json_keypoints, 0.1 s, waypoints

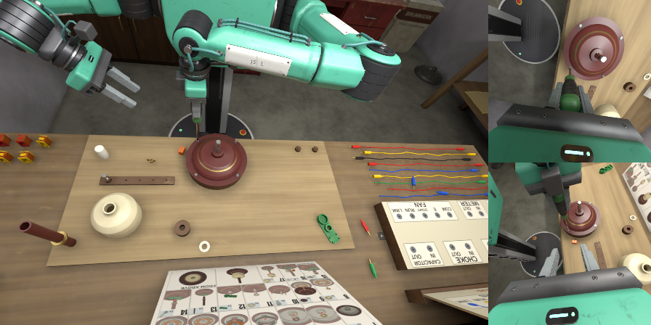R 413 -216 260, 0 67 -74, 100 1 1, 44. L 402 -61 212, 0 -2 -100, 100 6 0, 29. Base. Camera 848 -26 694, -49 16 -86, 6 99 15
{"right": {"points": [412.7, -297.0, 348.6, 380.8, -216.4, 259.6, 445.1, -216.0, 260.1]}, "left": {"points": [401.7, -58.9, 331.9, 426.3, -59.9, 211.9, 377.7, -62.9, 211.9]}, "base": [0.0, 0.0, 0.000]}

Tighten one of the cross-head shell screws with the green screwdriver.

{"right": {"points": [412.6, -296.8, 348.7, 381.0, -216.3, 259.5, 445.3, -216.1, 260.1]}, "left": {"points": [401.8, -60.7, 330.2, 412.5, -60.6, 210.2, 392.4, -61.3, 210.1]}, "base": [0.4, 0.1, 0.000]}
